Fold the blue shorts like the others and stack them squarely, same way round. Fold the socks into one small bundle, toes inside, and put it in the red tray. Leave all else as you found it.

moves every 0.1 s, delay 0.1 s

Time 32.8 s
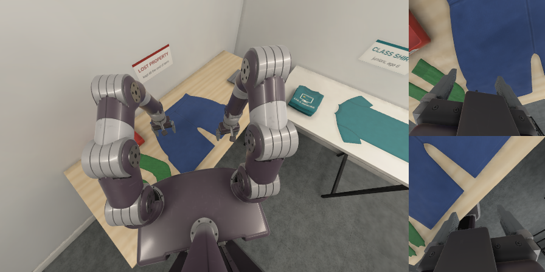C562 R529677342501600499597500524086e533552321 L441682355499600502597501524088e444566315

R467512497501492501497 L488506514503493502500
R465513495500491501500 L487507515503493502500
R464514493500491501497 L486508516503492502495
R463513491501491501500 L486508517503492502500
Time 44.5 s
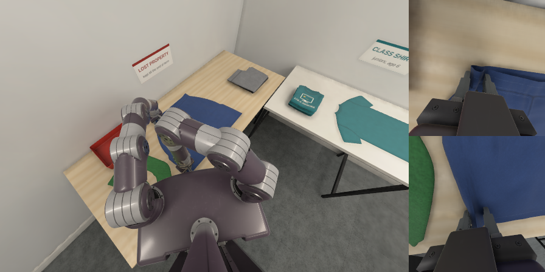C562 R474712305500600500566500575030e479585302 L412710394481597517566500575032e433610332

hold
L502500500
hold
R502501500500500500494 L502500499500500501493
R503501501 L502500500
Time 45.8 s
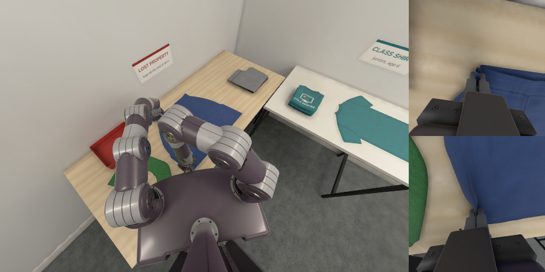C562 R476712308500600500566500576006e480585305 L415710397481597517566500575010e435613332

L502501501501500501495
R503501499500500500490 L501500500500500500500
R502501499
hold
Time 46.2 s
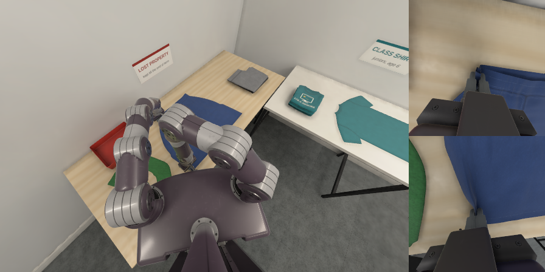C562 R477712308500600500565500576004e481585306 L415710397481597517566500575009e435613332

hold
hold
R503495501 L501498500
R504490502 L502496500
R504486503 L502494500
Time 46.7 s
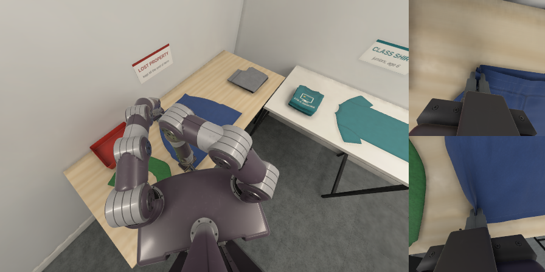C562 R477711308500600500565500576004e481584306 L415710397481597517566500575009e435613332

R504484504 L502492500
R505483505 L502491500
R506481506 L502491500
R507480508 L502490501
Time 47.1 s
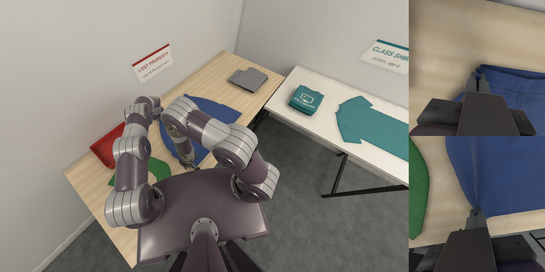C562 R479704310500600500565500576004e485577306 L416707398481597517566500575009e435610332

R507479509 L502490501
R507478509 L503490502
R508477509 L503489502
R509477510499500500500 L502489501
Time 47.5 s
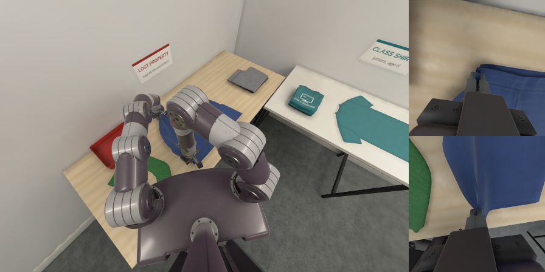C562 R481695314500600500566500576004e490569307 L416703398481597517566500575009e436608332

R510477511498500501500 L502490501
R510477511497500503500 L503490502
R511478511496500504500 L503489503
R511478512495500504500 L503490502
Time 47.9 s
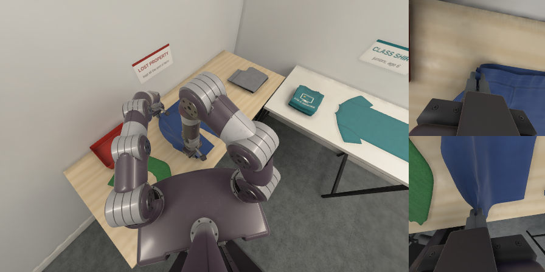C562 R485685319497600497566504575004e500560308 L417699399481597517566500575009e437605332

R512478513495500504500 L503490502
R512479513495500504500 L503491502
R512480513496500503500 L503491503
R512481513496499503500 L503492503
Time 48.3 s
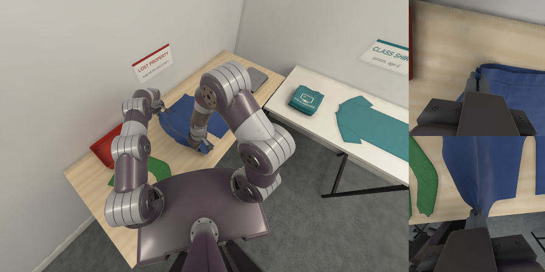C562 R490676325490599490565514574004e512554309 L418695401481597517566500575009e437603332

R512482513496499503500 L503493502
R512484512497500503500e515496501 L503493502
R511486511497500502500 L503493502
R509487510497500502500 L503494501
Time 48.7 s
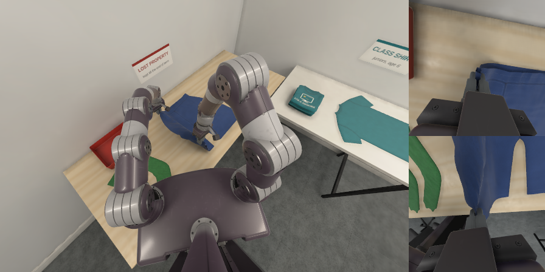C562 R495668331485598484564521574004e520551309 L419692402481597517566500575009e438602332

R508489509497500502500 L502495501
R505494504 L501497500
R502497501
hold
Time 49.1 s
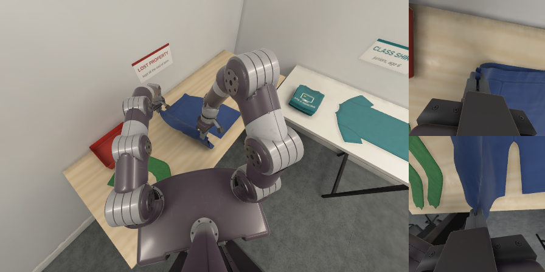C562 R498663335483597480563526573004e523549310 L420690403481597517566500575009e438602332

hold
hold
hold
R500500498
hold
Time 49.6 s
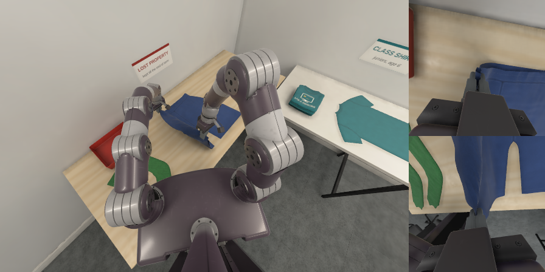C562 R498663335483597481563526573004e523549310 L420690403481597517566500575009e438602332

hold
R500499499
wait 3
B501499500
B506493500
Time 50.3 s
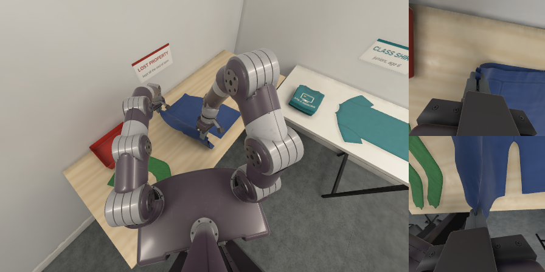C562 R498663335483597481563526573004e523549310 L420690403481597517566500575009e438602332

L500499499 B514483500
B522473500
B529464500
B534457500
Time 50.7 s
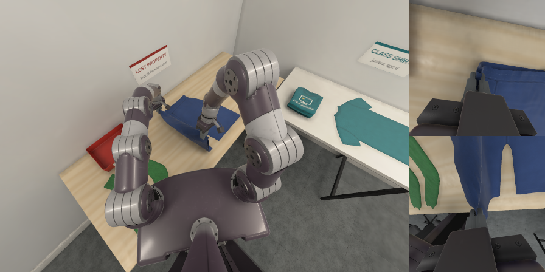C562 R499663336484597481564525573004e525550312 L421690404481597517566499575009e440602334

B537454501
B538453501
B538454500
B535457500
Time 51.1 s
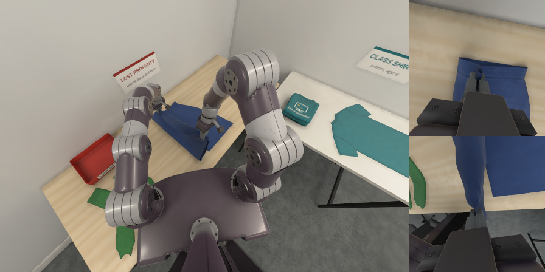C562 R498663335483597481563526573004e523550310 L420690403481597517566500575009e438602332

B530463500
B523471501
B516481500
B507491500
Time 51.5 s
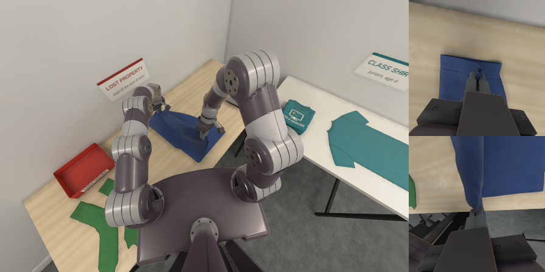C562 R497663334483596480563526573004e522549308 L419690402480597517566500575009e437601331

R497498497
hold
hold
hold
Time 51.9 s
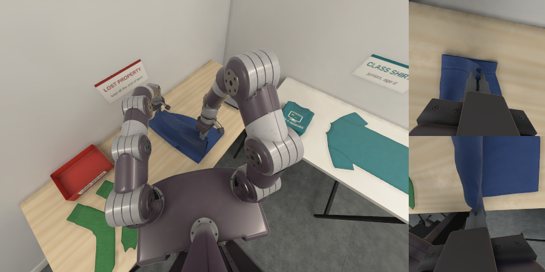C562 R498663334483597481563525573004e523549310 L420690403481597517566500575009e438601332

hold
hold
hold
hold
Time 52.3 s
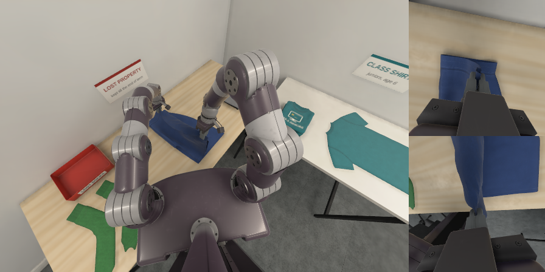C562 R498663335483597480563526573004e523549310 L420690403481597517566500575009e438602332

hold
hold
hold
hold
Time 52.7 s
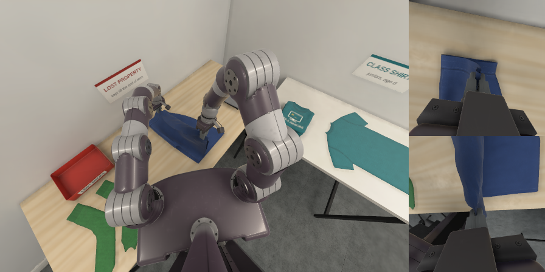C562 R498663335483597481563526573004e523549310 L420690403481597517566500575009e438602332

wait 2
R503502503499500501500
R507505507499500502500 L500500499500500501500
R509507510499500503500 L500501499500500502500
R509508511499501503500 L500501499500500502500
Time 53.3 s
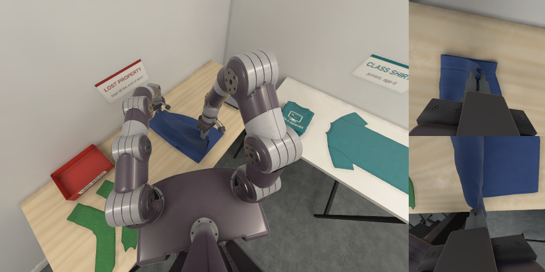C562 R499664336482596479563528573004e524551312 L420690403480597517566500575009e438602332

R510509510499501503500 L500501499500500502500
R510510511499501503500 L500502499500501502500
R510512512499501503500 L500502499500501502500
R511513512499500503500 L499503500500500502500
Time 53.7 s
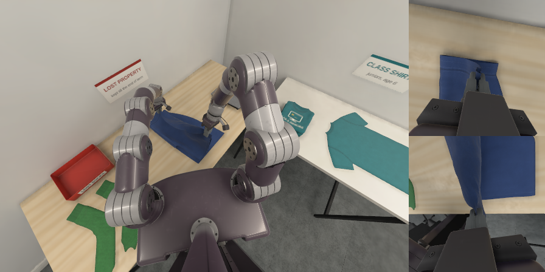C562 R503669342477595478563532571004e527555318 L420691403478596517566502575009e439603332

R511514513498501504500 L499503500500500503500
R511516513498501504500 L500503499
R511517512499501504500 L500504499501500503500
R510517511499501504500 L500504499501500503500
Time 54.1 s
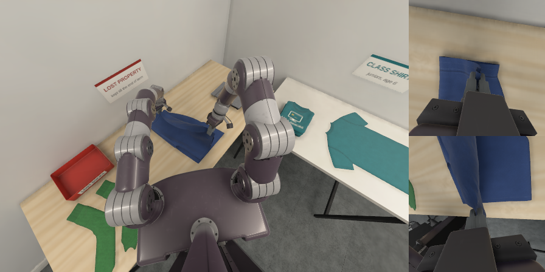C562 R508675347471592475561538569004e531562326 L419693403474595516566505575009e440605333

R509518511498501504500 L500504499500501503500
R509519511498501504500 L500504499500501503500
R509519510499501504500 L499505499500500503500
R508519509499501503500 L499506499500500503500
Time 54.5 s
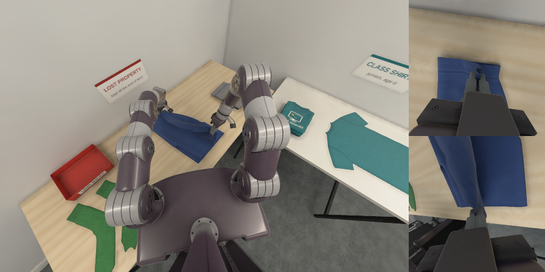C562 R512684353465590472559544567004e535572334 L419695403470594517566507574009e441607333

R507520508499501503500 L500505499500500503500
R506520508498501504500 L500505500501500503500
R506519507498501504500 L500506499501501503500
R506518506499501503500 L500505499500501503500
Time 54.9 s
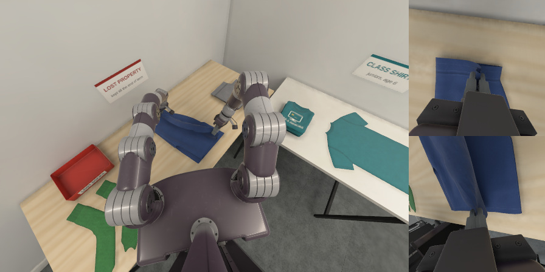C562 R515693357460587470558549565004e539583340 L419698403466593517566510575009e442611333

R505517505499501502500 L500504499500500503500
R504516504499501502500 L499504499
R503515504500501502500 L499504499500500502500
R503512503500500502500 L499504499500500502500
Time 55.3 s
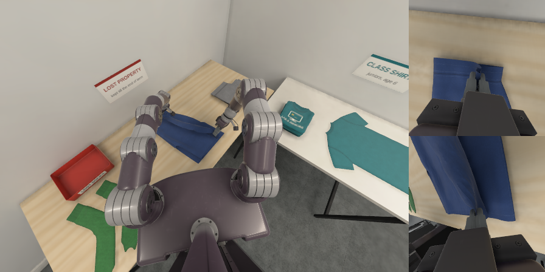C562 R517701360456584469556553563004e542592343 L419701404463591517566513574009e444614333

R502506501
hold
R499499499
hold
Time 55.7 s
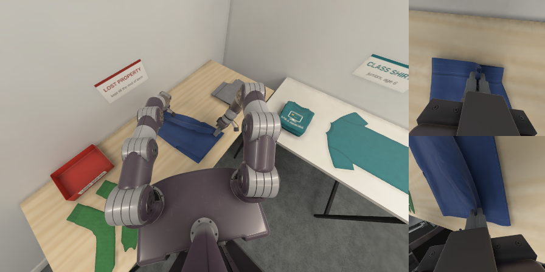C562 R518705361454583469555554563004e543596344 L419702404461591517565514574009e444616333

hold
R500499499
hold
L499499498
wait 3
R496494495 L498497496
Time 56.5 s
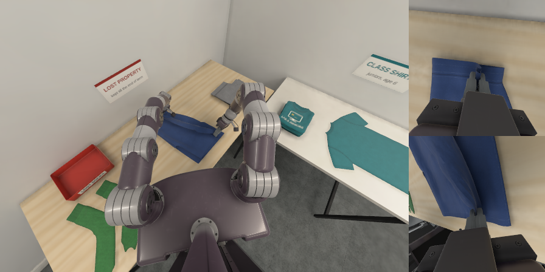C562 R518705361454583469555554563004e543596344 L419702404461591517565514574009e444616333

R493489490501500498500 L497495494501500499500
R491485487501500497500 L496493494
R489484486501500497500 L495493493500500498500
R488483485501499497500 L495492493500500498500
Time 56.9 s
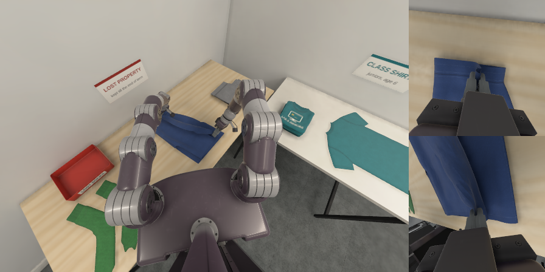C562 R515701357457585470557552564004e541591342 L418701402462591518566513574009e443612333

R487482484502499497500 L495492493500500498500
R486480483502499497500 L494491492501500498500
R486479481501499497500 L494491491501500498500
R485478481502499496500 L494490491500500498500
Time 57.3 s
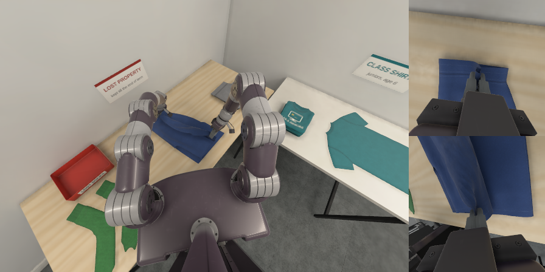C562 R510694351461588472559547566004e535580337 L416698400465592519566510574009e441605332

R484478480502500496500 L494491491500500498500
R484477480502499496500 L494490491500500498500
R484476480502499496500 L493489491500500498500
R484476480502499496500 L493490491501500498500
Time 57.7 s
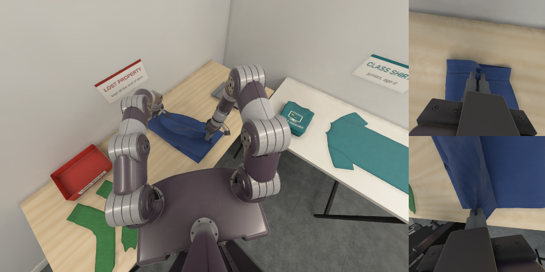C562 R503684343468591476561540568004e528568328 L413694396468593519566508574009e438598331

R484477480502499496500 L494490491501500498500
R485477480502499496500 L494490492500500498500
R485477480502499496500 L494490492500499498500
R485478481501500496500 L495490492501499498500
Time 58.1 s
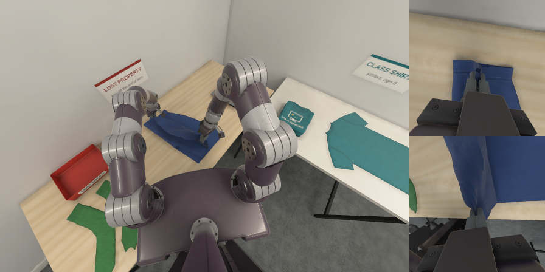C562 R496674335474594479563533571004e523557318 L410690393471594520567505574009e436592329

R486479482501500496500 L495490492501500498500
R487480482502499496500 L494491492500500498500
R488481483502499497500 L495492493500500498500
R489482485501499497500 L496492494500500498500
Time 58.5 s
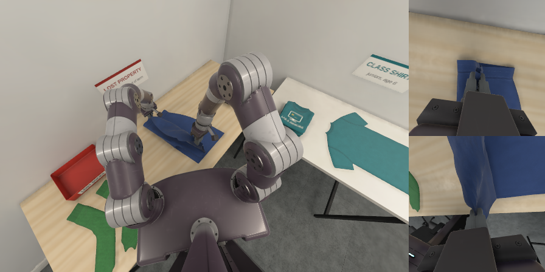C562 R490665327480596482564527572004e519549307 L408686390474594520566502575009e433586327

R490484486501499497500 L496494494
R491486488501499497500 L497494495501500499500
R493488489501500498500 L498495495
R497492493 L499496497500500499500
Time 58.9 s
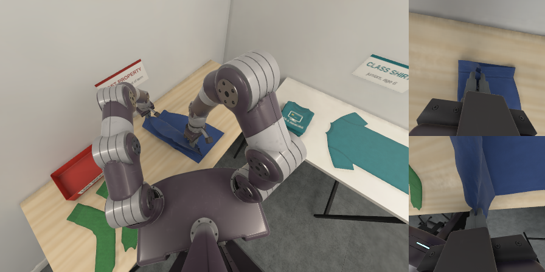C562 R485658321485598484565522573004e518544299 L406684388476595521566500575009e431583325

hold
hold
hold
R500499499
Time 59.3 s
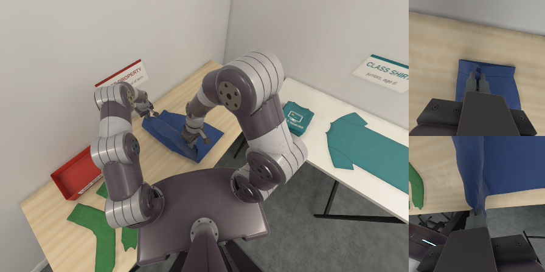C562 R484656320486598484565521573004e518543298 L406683387477595521566500575009e431582325

hold
L501498499
hold
hold
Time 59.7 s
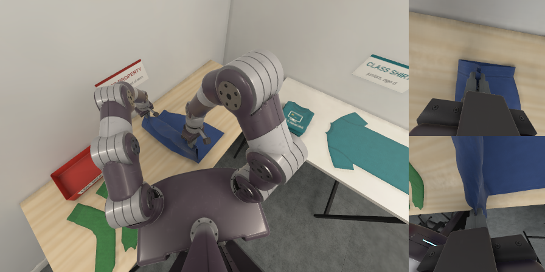C562 R484656320486598484565521573004e518543298 L406683387477595521566500575009e431582325

hold
hold
hold
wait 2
R500501498
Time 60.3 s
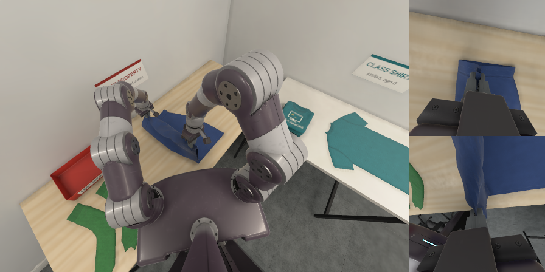C562 R484656320486598484565521573004e518543298 L406683387477595521566500575009e431582325

R499503497 L501500499
R499505497 L501501499
R500505498 L501501500
R501505499 L501502500
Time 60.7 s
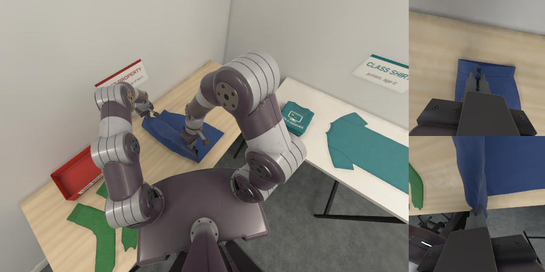C562 R484658319486598484565521573004e517544298 L406684387477595521566500575009e431582325

R502506500 L501502500
R504507504499500502500 L501502500500500501500
R508507508498500503500 L501502500
R511508511498500503500 L503504501500500502500
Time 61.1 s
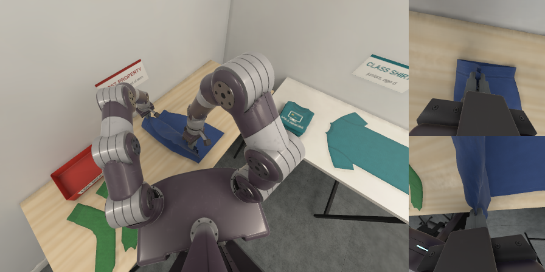C562 R485661321484597483564524573004e517546301 L406685388477595521566500575009e431584325

R513509513498500503500 L504504503500500502500
R513511514499500504500 L505504504500500502500
R513514515499501504500 L505504505500500502500
R514516515498501503500 L506505505
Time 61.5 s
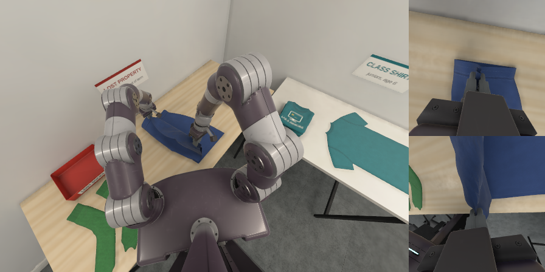C562 R490666327478595479563530572004e519550307 L407687389474594520566502575009e433586326

R514517516498501503500 L507505507500500502500
R514519516499500504500 L507506507
R515520516499500504500 L507506507500500502500
R515520516499501504500 L507506507500501503500
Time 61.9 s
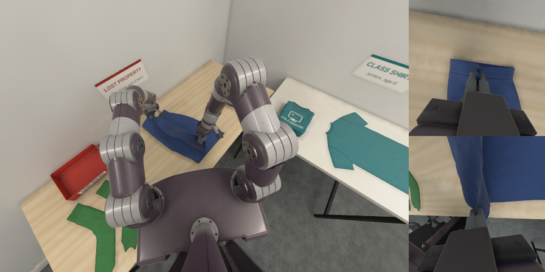C562 R496674334473593476561536570004e522557317 L410690392472594519566504575009e435591328

R514520517499501503500 L507505507
R514520516498501503500 L506505506500500502500
R514519515498501504500 L505506505500500502500
R514518515499501504500 L505506505500500502500
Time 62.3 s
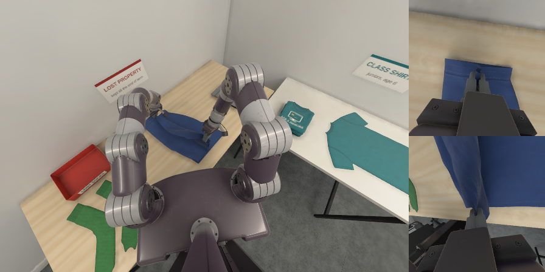C562 R502684341467591473560542568004e526567327 L413693396468593519566507575009e438596330

R513518515499501503500 L505506505500500502500
R512517514499501503500 L505506505500500502500
R512516513499501503500 L505506505500501502500
R512515512499501503500 L505506505500501502500
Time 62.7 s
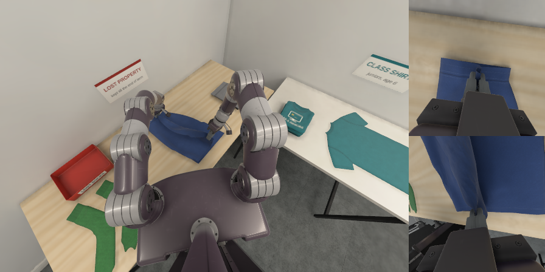C562 R507692348462588472559547566004e532577334 L415697398466592519566509575009e440601331

R511515512499501503500 L504505505500500502500
R510514512499501503500 L504505504500500502500
R510513511499500502500 L504505503
R509512509499500502500 L503505504500500501500
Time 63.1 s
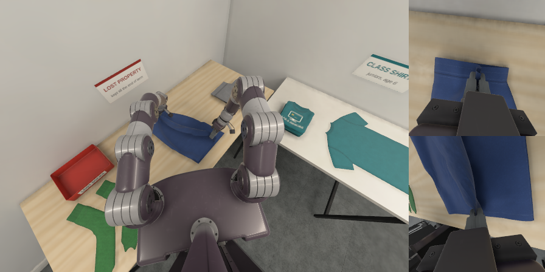C562 R512699353458585470557551564004e537586339 L417700400463591518566512574009e442607332

R508511509499501502500 L503504503500500502500
R507510508499501502500 L503504503
R506509507500501502500 L503503503500500501500
R504505503
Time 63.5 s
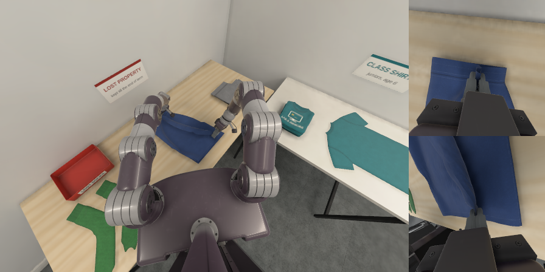C562 R515704358455583469556554563004e541594342 L418702402461591518565513574009e443613333

R501501500
R500499499500500500500
hold
hold
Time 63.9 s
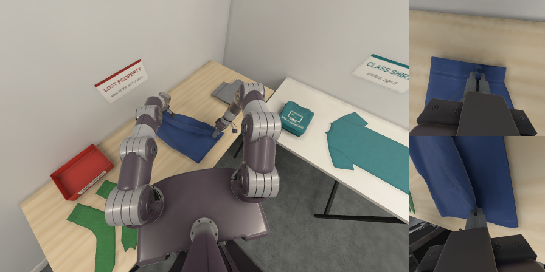C562 R516705358454583469556554563004e542595343 L419702403461590518565513574009e444614333

hold
L499499499
hold
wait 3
R501499500501500499510 L501499500500500500508
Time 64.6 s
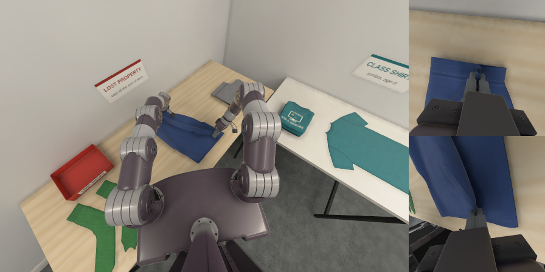C562 R516705358454583469556554563004e542596343 L418702403461591518565513575009e444615333

R502498502502500498514 L502499501501500500510
R503498503502500498500 L503499502502501500508
R504498504503500497512 L503499503502501500511
R504498504504500497500 L504499504
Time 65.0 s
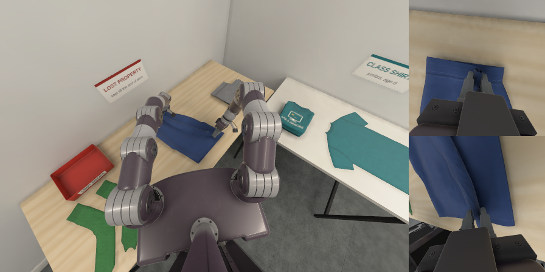C562 R517705360456585471557551564030e542594343 L419702404461590519566512574018e444615333

R504497504504500497511 L504499503501500500522
R504498505504500497500 L504499502502500500500
R504498504504500497507 L504499503502500500508
R504498503503500497500 L504499502
